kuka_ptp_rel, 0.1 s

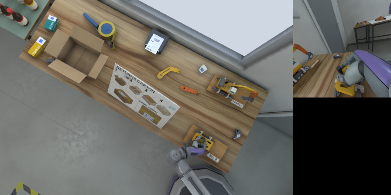R joints -60 74 166 124 100 2, 511 407 123, 80 -11 -59, -14 -99 -1, 0, tips 14 35 122, 16 64 122, 7 33 76, -8 29 69, -17 31 61. Torso joints 694. Base. Camera 479 757 1416, 10 4 -99, 40 -92 1

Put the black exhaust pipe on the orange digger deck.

GRIP(0.9)
SET_thumb({thumb_x -0.1, thumb_y -1.6, thumb_z 0.0})
SET_index({index_x 0.1, index_y 1.1, index_z 0.0})
SET_middle({middle_x 0.0, middle_y 0.0, middle_z 1.0})
SET_little({little_x -1.0, little_y 0.4, little_z 0.9})
